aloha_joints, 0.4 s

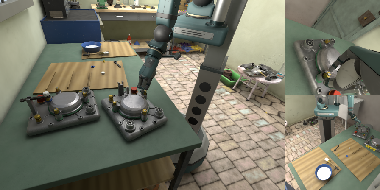R joints -83 46 126 -30 -9, 110 468 887, 9 0 -100, 1 100 0, 11, tips 14 28 124, 15 65 126, 6 44 73. Torso joints 747. Base. Camera -133 946 1251, 38 -71 -59, -86 -50 6
[-1.443, 0.798, 2.203, -0.515, -0.152, 0.12, 0.014, 0.028, 0.124, 0.015, 0.065, 0.126, 0.006, 0.044, 0.073, 0.747, 0.000, 0.000, 0.000]

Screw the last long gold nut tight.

[-1.444, 0.687, 2.242, -0.442, -0.152, 0.11, 0.014, 0.028, 0.124, 0.015, 0.064, 0.126, 0.006, 0.044, 0.073, 0.747, 0.000, 0.000, 0.000]
